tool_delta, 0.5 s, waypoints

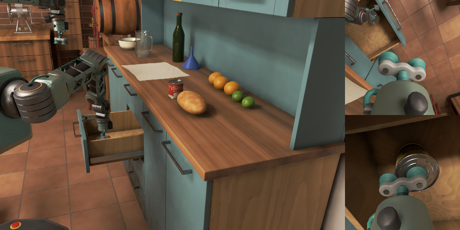R -342 747 1408, 0 100 0, -42 0 91, 40. L -538 272 1506, 0 100 0, -90 0 43, 40. Camera 1319, 1 39 92, 100 -2 0

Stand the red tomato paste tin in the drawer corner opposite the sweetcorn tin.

R499500485502500500500 L500500500
